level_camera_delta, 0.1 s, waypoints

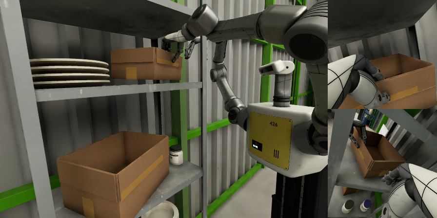R 210 -145 1023, -6 99 -8, -96 -8 -26, 104, tips 9 -10 133, 25 112 135, 7 113 135, -11 113 131. L 37 -112 793, -18 78 60, 80 47 -38, 5, tips 16 -35 134, 25 -58 135, 6 -55 135, -11 -54 131. Camera 479, -1 16 99, 100 4 0

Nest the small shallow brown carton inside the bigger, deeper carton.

R500500500500500500500 L515485450504501508495t502482493i498511496m500505497r500503499
